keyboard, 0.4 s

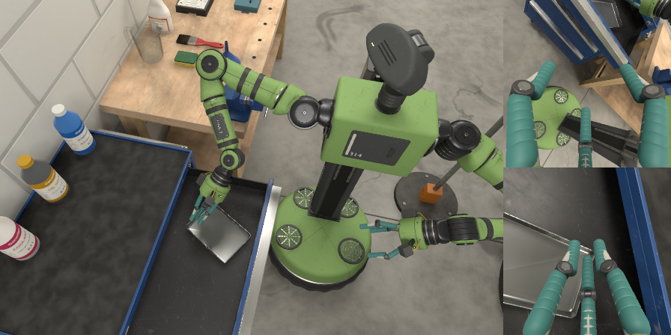R -168 1061 439, -50 65 -57, -75 -65 -8, 20. L 329 946 335, -81 57 12, -51 -79 35, 83. Camera 2014, 0 86 51, 100 -1 0

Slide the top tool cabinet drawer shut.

R> d22 r13 s103 i1 e2 j1
